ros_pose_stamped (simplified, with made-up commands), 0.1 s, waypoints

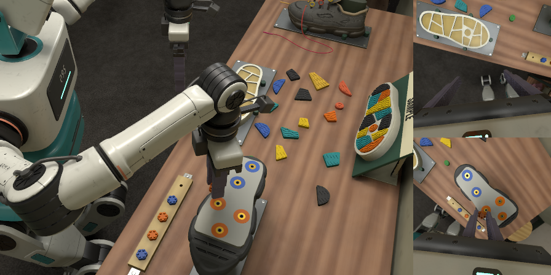R 501 -279 225, 0 1 -100, 25 -97 -1, 24. L 418 137 185, 0 0 -100, 0 -100 0, 128. Base. Camera 463 -767 897, 2 68 -74, 100 -1 2
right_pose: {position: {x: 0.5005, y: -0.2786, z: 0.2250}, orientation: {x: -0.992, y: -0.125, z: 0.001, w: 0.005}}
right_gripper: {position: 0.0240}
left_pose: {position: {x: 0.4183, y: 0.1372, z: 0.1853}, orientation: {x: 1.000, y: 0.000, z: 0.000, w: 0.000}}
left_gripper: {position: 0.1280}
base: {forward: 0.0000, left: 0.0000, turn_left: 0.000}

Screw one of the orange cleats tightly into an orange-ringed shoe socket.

right_pose: {position: {x: 0.5068, y: -0.2897, z: 0.2122}, orientation: {x: -0.992, y: -0.130, z: -0.001, w: 0.001}}
right_gripper: {position: 0.0156}
left_pose: {position: {x: 0.4186, y: 0.1371, z: 0.1861}, orientation: {x: 1.000, y: 0.000, z: 0.000, w: 0.000}}
base: {forward: -0.0006, left: 0.0000, turn_left: 0.000}
